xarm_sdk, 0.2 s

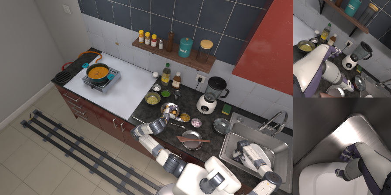R 587 -243 722, 15 -72 -68, -26 63 -73, 33, tips 15 23 125, 21 70 125, 4 72 126, -13 70 121, -26 75 109. L 335 351 1272, 67 -64 -38, -68 -74 4, 96, tips 15 12 123, 21 -106 124, 4 -106 125, -13 -107 122, -28 -104 102. Base. Camera -296 178 2275, 49 34 -80, 58 -81 1
right.set_servo_cartesian([586.8, -243.3, 721.7, -132.7, -5.4, -163.0])
right.set_gripper_position(291)
right.move_thumb(15.4, 23.2, 124.5)
right.move_index(21.1, 70.0, 125.1)
right.move_middle(3.6, 72.0, 126.2)
right.move_ring(-12.6, 70.3, 121.4)
right.move_little(-26.3, 74.6, 109.0)
left.set_servo_cartesian([335.5, 350.5, 1271.6, 173.8, -67.3, -36.9])
left.set_gripper_position(850)
left.move_thumb(15.0, 12.0, 123.1)
left.move_index(21.1, -105.6, 124.2)
left.move_middle(4.0, -106.2, 125.3)
left.move_ring(-12.6, -106.9, 121.5)
left.move_little(-28.1, -104.4, 102.2)
base.move(0.0, 0.0, 0.0)

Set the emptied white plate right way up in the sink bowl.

right.set_servo_cartesian([575.9, -230.5, 721.8, -136.2, -4.6, -163.2])
right.set_gripper_position(296)
right.move_thumb(15.3, 22.7, 124.0)
right.move_index(21.1, 70.5, 125.1)
right.move_middle(3.7, 72.9, 126.4)
right.move_ring(-12.7, 70.2, 121.4)
right.move_little(-26.5, 73.2, 109.0)
left.set_servo_cartesian([335.6, 350.6, 1271.6, 173.8, -67.3, -36.9])
base.move(-0.1, 0.1, 0.0)
